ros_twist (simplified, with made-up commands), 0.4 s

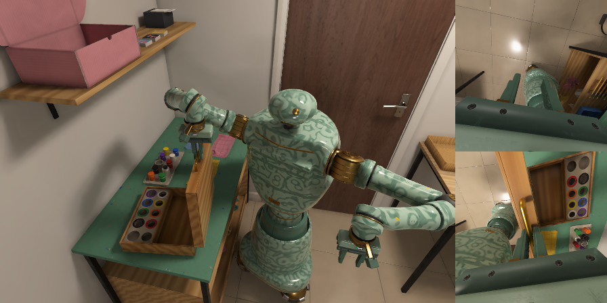R 418 -196 1169, 0 -1 -100, 54 -84 0, 10. L 344 369 948, 0 0 -100, 37 -93 0, 41. Base. Camera 944 355 1750, -63 -50 -60, -61 79 -2

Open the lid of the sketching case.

right_twist: {linear: {x: -0.014, y: 0.022, z: -0.002}, angular: {x: 0.00, y: 0.00, z: 0.00}}
right_gripper: {position: 0.000}
left_twist: {linear: {x: 0.000, y: 0.000, z: 0.000}, angular: {x: 0.00, y: 0.00, z: 0.00}}
left_gripper: {position: 0.041}
cmd_vel: {linear: {x: 0.000, y: 0.000}, angular: {z: 0.000}}
